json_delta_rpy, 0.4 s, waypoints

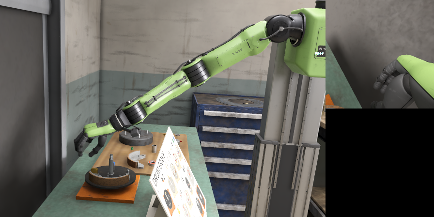R 271 -823 970, -10 -41 -91, 46 -83 32, 23, tips 15 28 124, 24 66 125, 7 66 125, -10 40 66. Base. Camera 1277 -516 1380, -97 -5 -22, -6 100 6

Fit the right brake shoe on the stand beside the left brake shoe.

{"arm": {"position": {"x": -97.5, "y": 5.7, "z": -9.0}, "rotation": {"roll": 5.1, "pitch": 2.8, "yaw": 22.8}, "grip": 0.23, "thumb": {"thumb_x": 0.1, "thumb_y": 0.2, "thumb_z": 0.0}, "ring": {"ring_x": 0.0, "ring_y": -0.5, "ring_z": -0.4}}, "base": {"forward": 0.2, "left": 0.0, "turn_left": 0.0}}
